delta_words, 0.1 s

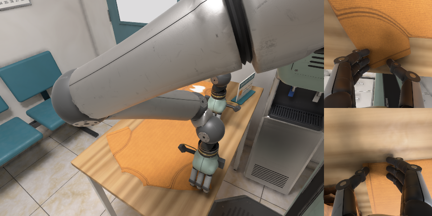R 194 598 641, -1 100 -2, -55 -2 -83, 39, tips 0 -29 145, 23 27 147, 0 27 147, -23 27 147. L 98 599 363, -1 100 -2, 56 2 83, 39, tips 0 29 145, 23 -28 146, 0 -28 146, -23 -28 146. Base. Camera 618, -5 61 79, 100 8 0

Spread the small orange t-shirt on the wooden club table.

R left 1 down 2 near 2 tipaway 0 close 10t500504500i500495500m500495500r500495500 L left 1 down 3 tipaway 0 close 9t500496500i500504500m500504500r500504500 B500500500
